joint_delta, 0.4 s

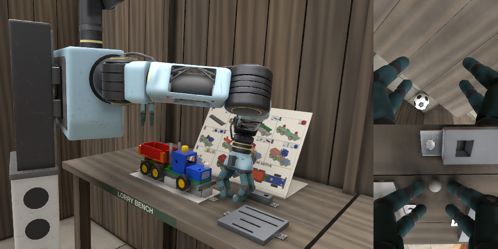R joints 91 48 -113 101 -87 78 -56, 419 -224 20, -20 -7 -98, 31 -95 1, 29, tips 18 -22 131, 19 22 131, -19 22 131, -19 -22 131. L joints 87 87 -83 128 -87 94 -73, 363 330 160, 0 0 -100, -41 -91 0, 70, tips 18 43 131, 19 -43 131, -19 -43 131, -19 43 131. Torso joints 650. Base. Camera -141 -899 389, 49 85 -18, 87 -49 4

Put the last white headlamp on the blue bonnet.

R500501500501499499501489t500505500i500494500m500495500r500505500 L500500500500500500500501t500500500i500499500m500499500r500501500 B500500500
